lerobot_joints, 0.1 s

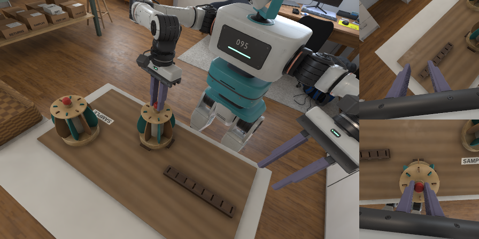R joints 99 24 -83 92 -86 98 66, 483 -79 202, 9 1 -100, 4 -100 0, 24. L joints 98 80 -72 115 -84 78 11, 480 324 282, 52 -25 -81, -44 -90 -1, 44. Torso joints 349. Base. Camera 792 270 656, -53 -41 -75, -70 70 11
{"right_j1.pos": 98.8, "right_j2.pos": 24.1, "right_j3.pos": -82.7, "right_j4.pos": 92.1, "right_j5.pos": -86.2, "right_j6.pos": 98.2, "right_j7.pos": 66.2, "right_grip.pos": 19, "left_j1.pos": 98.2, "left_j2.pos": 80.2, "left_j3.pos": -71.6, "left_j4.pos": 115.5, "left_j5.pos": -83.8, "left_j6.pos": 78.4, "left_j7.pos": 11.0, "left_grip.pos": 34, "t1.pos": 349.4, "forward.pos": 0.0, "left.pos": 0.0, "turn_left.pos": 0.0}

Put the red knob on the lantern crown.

{"right_j1.pos": 97.5, "right_j2.pos": 24.2, "right_j3.pos": -83.5, "right_j4.pos": 92.2, "right_j5.pos": -87.0, "right_j6.pos": 97.1, "right_j7.pos": 66.0, "right_grip.pos": 0, "left_j1.pos": 98.2, "left_j2.pos": 79.9, "left_j3.pos": -71.6, "left_j4.pos": 115.1, "left_j5.pos": -83.9, "left_j6.pos": 78.5, "left_j7.pos": 11.0, "left_grip.pos": 34, "t1.pos": 348.7, "forward.pos": 0.1, "left.pos": 0.0, "turn_left.pos": 0.0}
